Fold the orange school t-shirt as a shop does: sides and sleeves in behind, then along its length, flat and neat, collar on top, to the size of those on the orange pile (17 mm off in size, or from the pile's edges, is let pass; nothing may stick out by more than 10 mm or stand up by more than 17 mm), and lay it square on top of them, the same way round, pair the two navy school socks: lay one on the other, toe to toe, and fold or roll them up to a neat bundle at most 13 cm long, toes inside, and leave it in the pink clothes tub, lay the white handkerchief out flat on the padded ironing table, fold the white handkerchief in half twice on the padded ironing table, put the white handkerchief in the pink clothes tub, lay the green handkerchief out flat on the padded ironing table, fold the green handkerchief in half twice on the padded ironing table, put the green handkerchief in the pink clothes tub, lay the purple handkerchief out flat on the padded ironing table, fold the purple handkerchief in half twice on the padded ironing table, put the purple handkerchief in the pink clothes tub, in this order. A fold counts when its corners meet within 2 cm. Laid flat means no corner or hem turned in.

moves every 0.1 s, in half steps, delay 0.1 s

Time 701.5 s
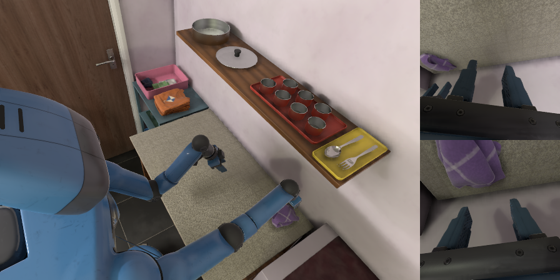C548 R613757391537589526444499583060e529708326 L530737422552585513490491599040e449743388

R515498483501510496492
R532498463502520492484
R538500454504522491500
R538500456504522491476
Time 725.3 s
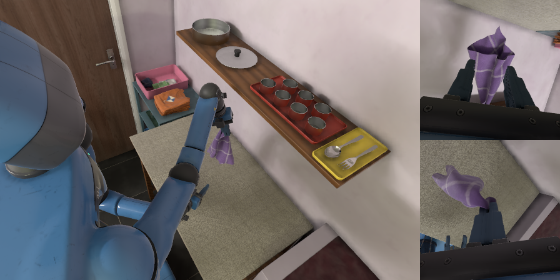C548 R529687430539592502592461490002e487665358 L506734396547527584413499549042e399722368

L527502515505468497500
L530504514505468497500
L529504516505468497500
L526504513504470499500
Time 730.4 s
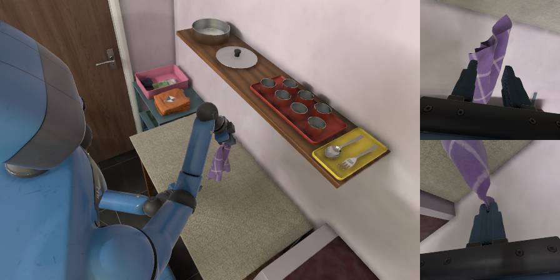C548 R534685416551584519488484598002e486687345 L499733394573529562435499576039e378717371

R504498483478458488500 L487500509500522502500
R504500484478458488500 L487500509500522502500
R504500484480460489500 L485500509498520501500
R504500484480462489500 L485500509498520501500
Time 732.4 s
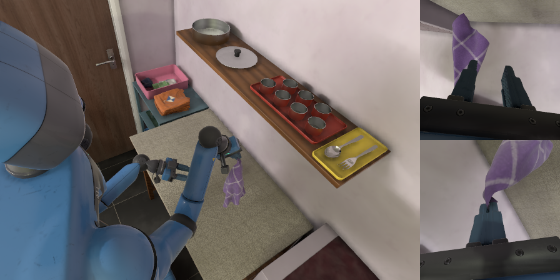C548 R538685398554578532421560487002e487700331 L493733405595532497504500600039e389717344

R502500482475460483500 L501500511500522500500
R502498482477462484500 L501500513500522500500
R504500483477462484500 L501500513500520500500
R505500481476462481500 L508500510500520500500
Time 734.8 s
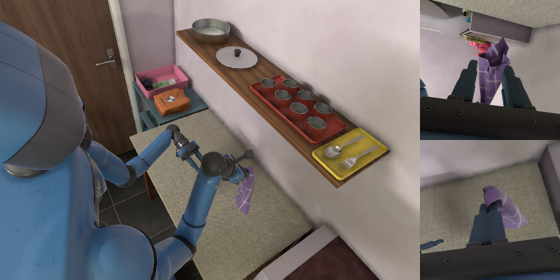C548 R543685379557573538551505414002e488709317 L504734417567528431572500569039e422717390

hold
L500500500
hold
hold
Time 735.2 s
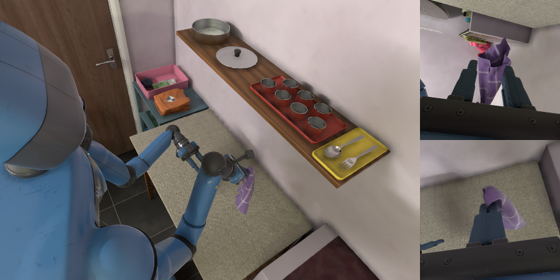C548 R543685379557573538551505414002e488709317 L505734416567528431572500569039e422717390

hold
hold
hold
hold
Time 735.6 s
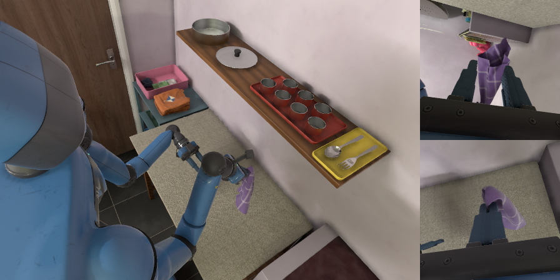C548 R543685379557573538551505414002e488709317 L505734417567528431572500569039e422717390

hold
hold
hold
hold
hold
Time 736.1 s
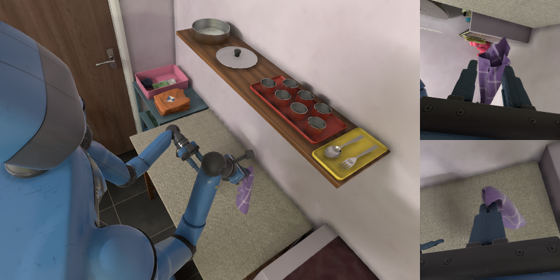C548 R543685379557573538551505414002e488709317 L505734417567528431572500569039e422717390

hold
hold
hold
hold
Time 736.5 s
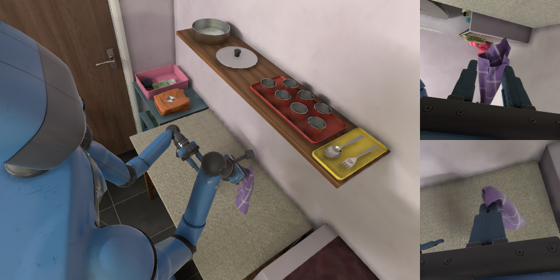C548 R543685379557573538551505414002e488709317 L505734417567528431572500569039e422717390

hold
L527498484498508500500
L553498468497516497500
L563498462497518497500
L561498462497516497500
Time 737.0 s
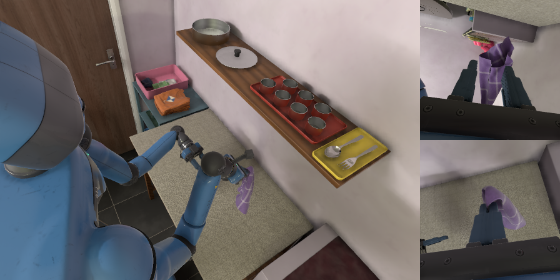C548 R543685379557573538551505414002e488709317 L510734413563526427576500565039e426716392

L561496464497516497500
L559496463497516497500
L559496463497516497500
L554496466498514500500
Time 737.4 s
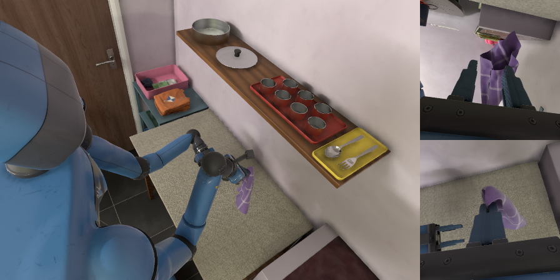C548 R543685379557573538551505414002e488709317 L524734405553523418584500554039e437711397

L534496480500508500500
hold
L500500500500500500500
hold
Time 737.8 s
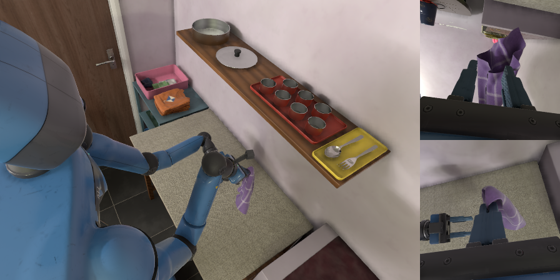C548 R543685379557573538551505414002e488709317 L532733400547522414588500548039e444706399

hold
hold
hold
hold
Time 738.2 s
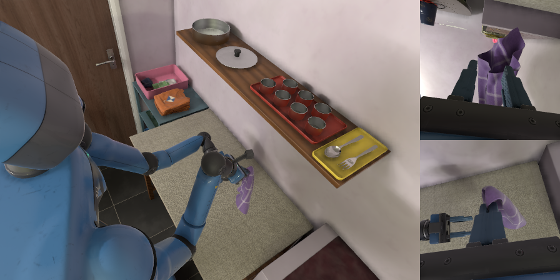C548 R543685379557573538551505414002e488709317 L532733400547521414588500548039e445706399

hold
L509494488496506499500
L519490474495512497500
L524490469495514497500
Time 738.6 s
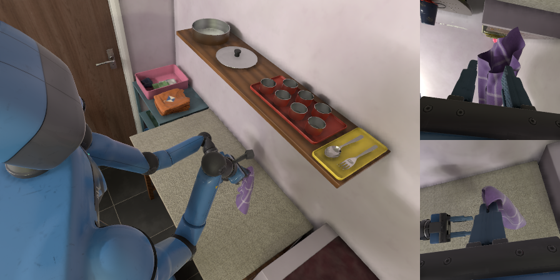C548 R543685379557573538551505414002e488709317 L533733399546520413589500546039e446705400

L524492469494516499497
L522490470494516499500
L522490470495514497500
L523492473495514497500
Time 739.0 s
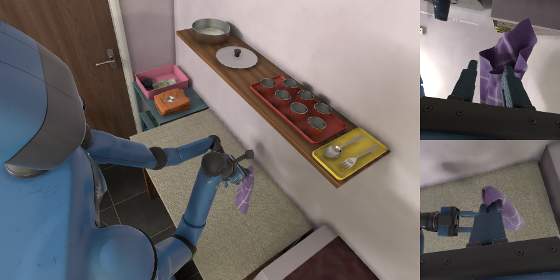C548 R543685379557573538551505414002e488709317 L538731392535515408593500536039e455698402

L521492472494514499500
L516494471
L510500469500502500500
L506504468
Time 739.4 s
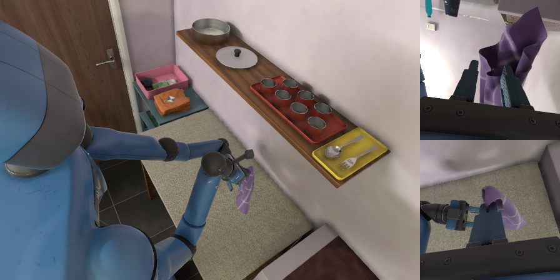C548 R543685379557573538551505414002e488709317 L543729386527511404596500527036e466688404

L507502471
L507502471
L507502471
L509502471
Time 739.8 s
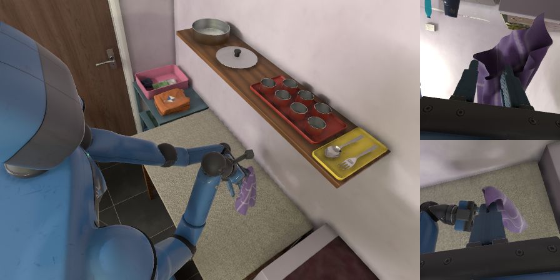C548 R543685379557573538551505414002e488709317 L544730379527511404596500527036e465692399

L507504473
L502502482
hold
hold
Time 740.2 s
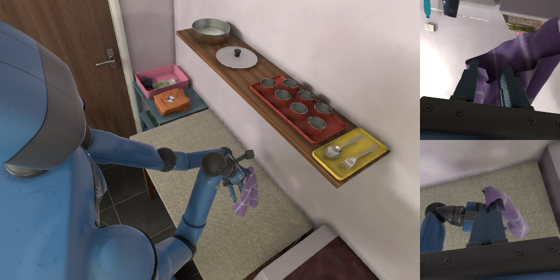C548 R543685379557573538551505414002e488709317 L546731374527511404596500527036e464694396

hold
hold
hold
hold
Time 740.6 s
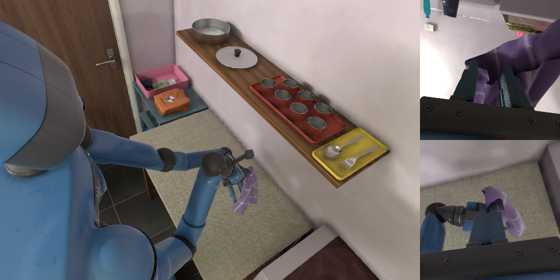C548 R543685379557573538551505414002e488709317 L546731374527511404596500527036e464694396

hold
hold
hold
hold
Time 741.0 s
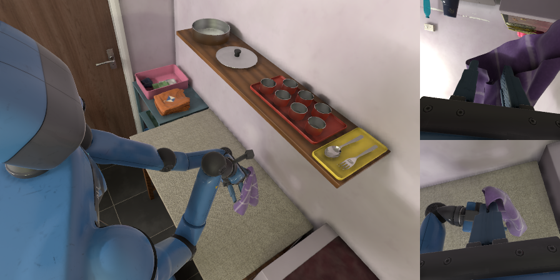C548 R543685379557573538551505414002e488709317 L546731374527511404596500527036e464694396

hold
hold
hold
hold
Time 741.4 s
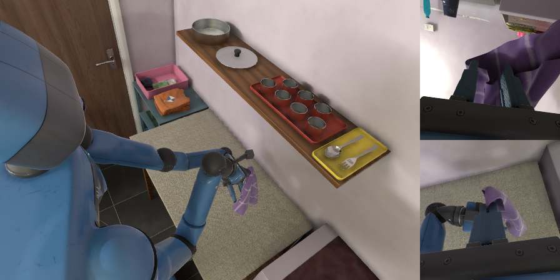C548 R543685379557573538551505414002e488709317 L546731374527511404596500527036e464694396

hold
hold
hold
hold
